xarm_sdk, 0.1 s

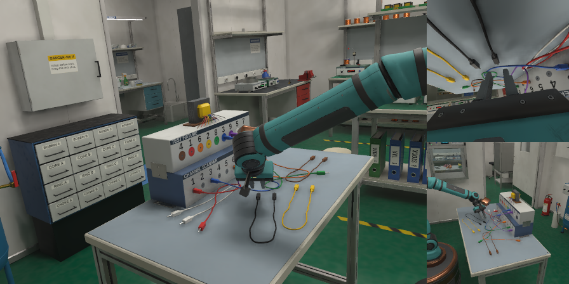R 587 -6 53, 35 -58 -73, 86 52 0, 24. Camera -41 804 481, 68 -68 -26, -72 -69 -9
arm.set_servo_cartesian([586.7, -5.8, 52.7, -179.8, 42.9, 121.2])
arm.set_gripper_position(182)

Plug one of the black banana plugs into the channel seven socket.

arm.set_servo_cartesian([587.8, -6.4, 29.1, -180.1, 48.0, 121.7])
